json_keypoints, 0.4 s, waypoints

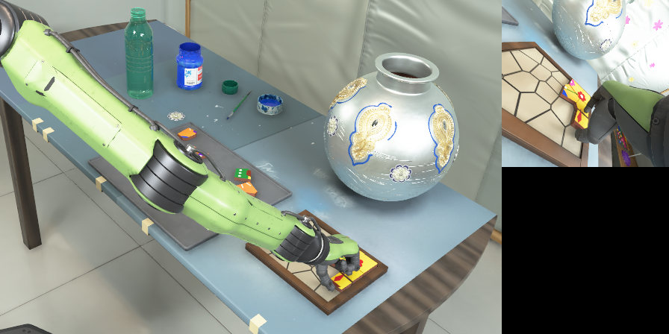R 298 -722 34, 10 -28 -95, 89 -40 21, 23, tips 15 20 124, 15 73 125, 6 44 66, -10 42 59. Base. Camera -623 -850 932, 76 28 -58, 40 -91 8
{"arm": {"points": [286.8, -688.1, 148.6, 279.2, -713.3, 29.5, 317.7, -730.6, 38.5], "thumb": [14.6, 20.3, 124.2], "index": [14.9, 73.3, 125.2], "middle": [6.4, 43.6, 66.1], "ring": [-9.9, 42.2, 58.9]}, "base": [0.0, 0.0, 0.000]}

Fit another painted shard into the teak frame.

{"arm": {"points": [285.1, -688.1, 153.0, 274.4, -711.8, 33.8, 314.3, -729.7, 42.1], "thumb": [14.6, 19.2, 124.2], "index": [14.7, 73.8, 125.1], "middle": [6.4, 43.3, 73.4], "ring": [-9.9, 41.0, 64.9]}}
